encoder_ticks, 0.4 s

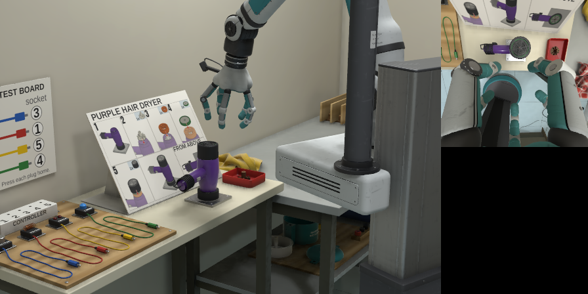R joints -8 11 119 1 38 129, 551 73 258, 21 3 -98, -50 -85 -14, 85, tips 0 -51 147, 48 -16 147, 30 41 146, -29 41 146, -48 -15 146. Torso joints 777. Camera -1031 1162 706, 80 -54 -27, -56 -83 0
1955,2175,3397,2054,2481,3516,85,0,-51,147,48,-16,147,30,41,146,-29,41,146,-48,-15,146,777

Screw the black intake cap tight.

1954,2055,3535,2050,2402,3519,86,0,-51,147,48,-16,146,30,41,146,-30,41,146,-48,-15,147,777
